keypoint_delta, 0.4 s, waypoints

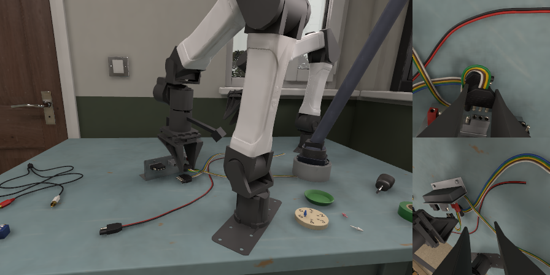R 77 125 739, -46 80 -38, 70 59 40, 31. L -45 218 542, -7 99 9, -78 0 -62, 31. Camera 262, 1 25 97, 100 -2 0

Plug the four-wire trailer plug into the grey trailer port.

R500500500500500500500500500 L494499506508499506493499494
